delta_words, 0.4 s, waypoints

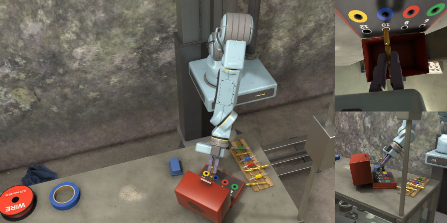R 90 1148 891, -23 77 -59, 93 0 -36, 8. Camera 1250, -5 69 73, 100 7 0

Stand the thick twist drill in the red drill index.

R left 5 down 3 near 9 tipaway 0 close 8
